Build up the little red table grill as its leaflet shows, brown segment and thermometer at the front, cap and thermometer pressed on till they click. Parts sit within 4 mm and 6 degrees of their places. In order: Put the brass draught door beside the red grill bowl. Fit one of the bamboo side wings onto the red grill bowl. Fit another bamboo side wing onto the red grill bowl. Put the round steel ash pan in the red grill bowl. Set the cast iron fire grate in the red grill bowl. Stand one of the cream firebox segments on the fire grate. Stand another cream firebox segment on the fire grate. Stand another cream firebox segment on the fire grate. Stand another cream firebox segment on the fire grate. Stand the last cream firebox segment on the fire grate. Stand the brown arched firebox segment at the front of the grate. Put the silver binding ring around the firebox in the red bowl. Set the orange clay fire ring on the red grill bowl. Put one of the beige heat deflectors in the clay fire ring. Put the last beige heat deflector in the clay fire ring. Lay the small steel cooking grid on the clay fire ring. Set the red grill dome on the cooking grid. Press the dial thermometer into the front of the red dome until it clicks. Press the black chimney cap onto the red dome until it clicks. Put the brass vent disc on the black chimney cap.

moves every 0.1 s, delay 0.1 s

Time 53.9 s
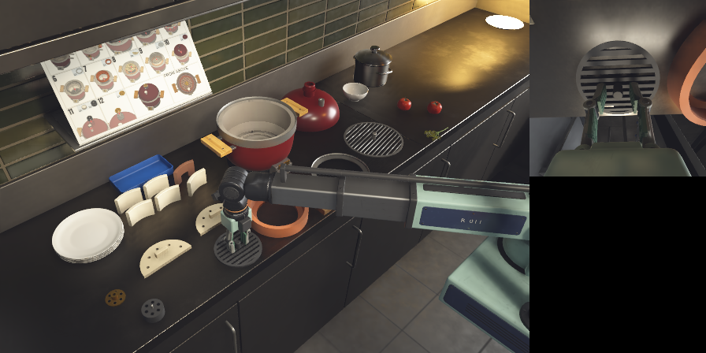C540 R480749468500600500574500567038e505690462

R500500500500500500462
hold
hold
hold
hold
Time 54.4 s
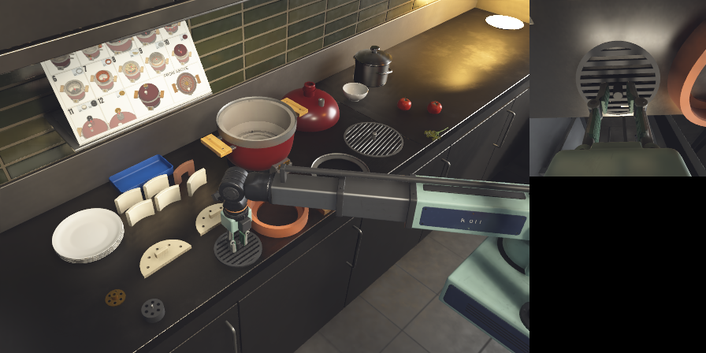C540 R480749468500600500574500567015e505690462

hold
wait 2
R500493500
R500484501
R500467503
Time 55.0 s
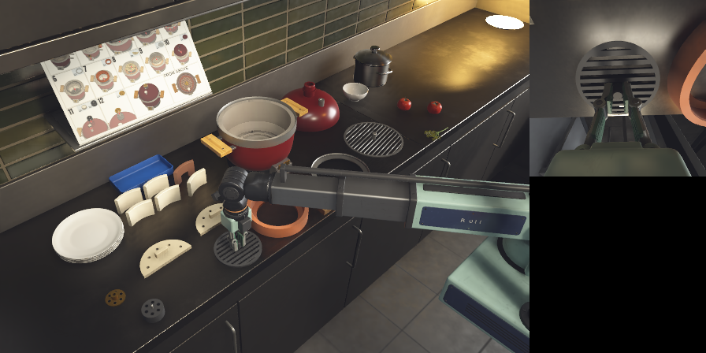C540 R480749468500600500574500567015e505690462

R500452508
R499440516
R498436526
R499438537
